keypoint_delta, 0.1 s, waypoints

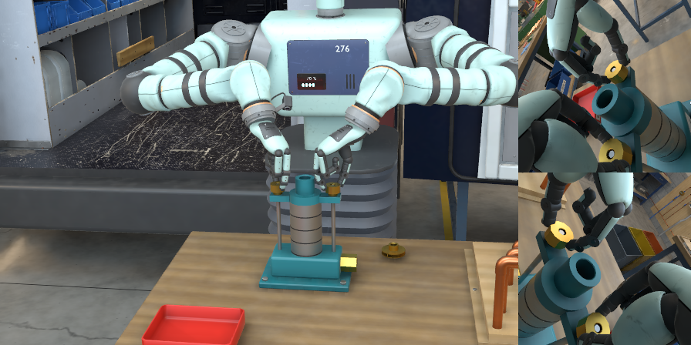R 16 479 1351, 0 100 0, 36 0 -93, 11, tips 14 24 104, 13 56 105, 5 38 53. L 117 480 1332, 1 100 1, 93 -1 36, 10, tips 14 -25 103, 12 -58 105, 6 -38 53. Base. Camera 673, -1 32 95, 100 4 0

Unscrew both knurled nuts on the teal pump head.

R499500500496501485502500513t500525490i504474489m500499501 L501500499486500502515500496t501479492i504524491m500500500 B500500500
